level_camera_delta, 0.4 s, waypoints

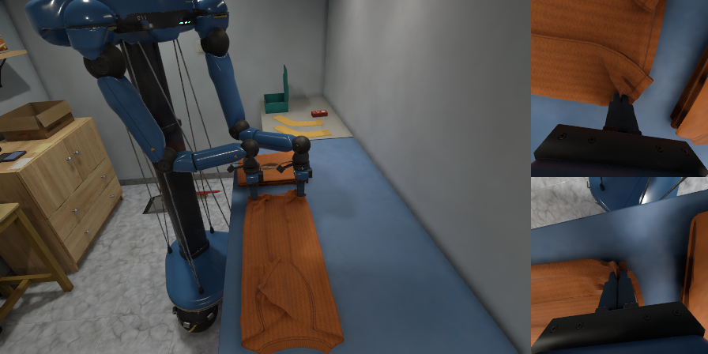R -90 709 964, 0 100 -3, -5 3 100, 6. L 112 711 975, 0 100 -3, -4 3 100, 2. Base. Camera 1528, -3 54 84, 100 6 0

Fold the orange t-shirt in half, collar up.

R501457478490500500501 L501456477491500500498 B500500500
